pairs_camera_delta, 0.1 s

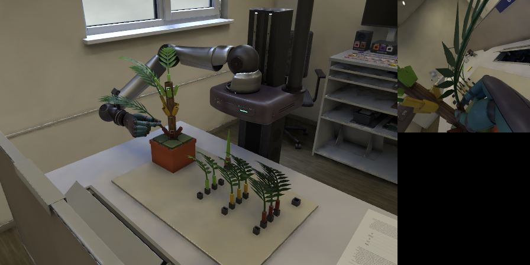R -158 -35 1165, 100 6 7, 4 43 -90, 1, tips 17 35 124, 16 57 125, 7 45 63, -10 43 56, -22 42 51. Base. Camera 673, -1 -89 -45

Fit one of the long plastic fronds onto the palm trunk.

position x=+4 y=+4 z=+2 rotation rx=+0.1 ry=+0.0 rz=+0.0 grip=-1 thumb thumb_x=+2 thumb_y=+13 thumb_z=-4 index index_x=+2 index_y=-11 index_z=-4 middle middle_x=+0 middle_y=+0 middle_z=+0 ring ring_x=+0 ring_y=+0 ring_z=+0 little little_x=+0 little_y=+0 little_z=+0 | base forward=+0 left=+0 turn_left=+0.0
